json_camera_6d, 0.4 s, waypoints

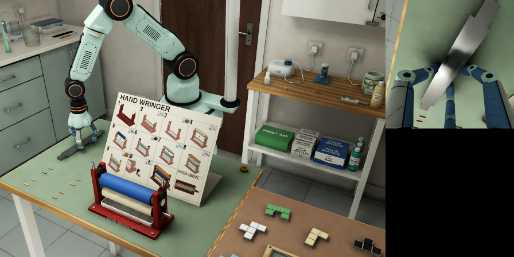R -453 60 1496, -1 87 50, 88 25 -41, 44, tips 0 -32 147, 24 16 146, -24 16 146. Base. Camera 816, 1 -87 -50
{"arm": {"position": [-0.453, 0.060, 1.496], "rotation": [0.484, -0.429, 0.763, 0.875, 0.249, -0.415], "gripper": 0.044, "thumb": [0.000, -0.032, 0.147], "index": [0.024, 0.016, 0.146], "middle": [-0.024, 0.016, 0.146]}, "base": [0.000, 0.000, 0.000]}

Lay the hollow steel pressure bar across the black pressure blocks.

{"arm": {"position": [-0.452, 0.051, 1.490], "rotation": [0.483, -0.424, 0.766, 0.875, 0.250, -0.413], "gripper": 0.025, "thumb": [0.000, -0.021, 0.143], "index": [0.019, 0.008, 0.144], "middle": [-0.016, 0.009, 0.143]}, "base": [-0.001, 0.000, 0.000]}
